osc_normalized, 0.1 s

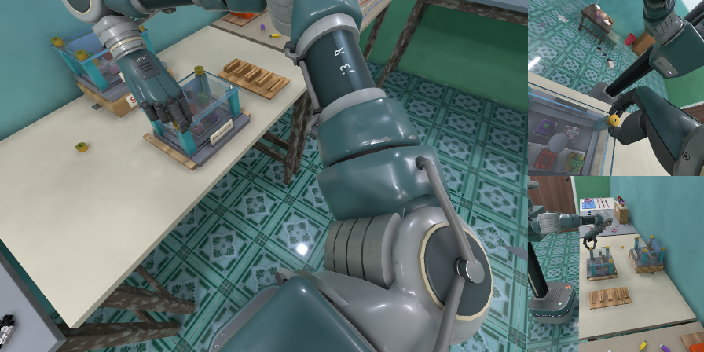R 497 -146 119, 0 0 -100, -100 -2 0, 18, tips 11 30 124, 24 61 125, 7 65 125, -10 43 56, -22 42 51. Base. Head -41 57. Camera 107 -50 454, 41 -36 -84, -65 -76 0

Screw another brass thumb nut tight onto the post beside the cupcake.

[-0.001, 0.002, 0.000, 0.000, 0.000, 0.000, 0.55, 0.002, -0.013, 0.001, -0.006, 0.009, -0.001, 0.000, 0.000, 0.000, 0.000, 0.000, 0.000, 0.000, 0.000, 0.000, 0.000, 0.000, 0.000, 0.000, 0.000]
